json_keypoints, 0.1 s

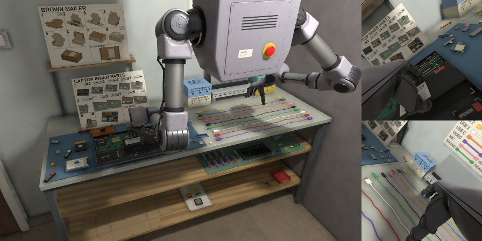R 319 -370 172, 0 0 -100, 97 25 0, 96, tips 15 -12 123, 26 105 124, 5 106 125, -16 106 122, -40 102 103. L 335 303 63, 0 -2 -100, -100 2 0, 48, tips 15 -15 124, 23 -78 125, 5 -78 126, -14 -78 121, -33 -72 109. Base. Camera -734 506 814, 80 -32 -52, -37 -93 0
{"right": {"points": [319.0, -370.5, 292.4, 262.9, -384.4, 172.3, 375.3, -355.8, 172.5], "thumb": [15.0, -12.0, 123.1], "index": [25.9, 105.5, 124.4], "middle": [5.0, 106.3, 125.3], "ring": [-16.1, 106.2, 121.7], "little": [-39.7, 102.0, 103.2]}, "left": {"points": [335.3, 305.7, 183.3, 301.1, 303.6, 63.3, 369.4, 302.5, 63.3], "thumb": [14.9, -14.8, 124.3], "index": [23.3, -77.8, 125.3], "middle": [5.0, -78.2, 125.6], "ring": [-13.6, -78.5, 121.4], "little": [-33.3, -72.1, 109.4]}, "base": [0.0, 0.0, 0.000]}

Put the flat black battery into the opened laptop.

{"right": {"points": [319.6, -370.3, 292.6, 263.6, -384.4, 172.4, 376.1, -355.8, 172.7], "thumb": [15.0, -11.9, 123.1], "index": [25.9, 105.4, 124.4], "middle": [5.0, 106.2, 125.3], "ring": [-16.1, 106.2, 121.8]}, "left": {"points": [318.1, 308.5, 176.7, 291.1, 306.0, 56.8, 344.6, 304.9, 56.7], "thumb": [17.2, -44.1, 118.2], "index": [22.3, -62.2, 122.2], "middle": [5.0, -68.6, 123.6], "ring": [-13.6, -74.7, 120.8], "little": [-33.7, -71.9, 109.4]}, "base": [0.1, 0.0, 0.000]}
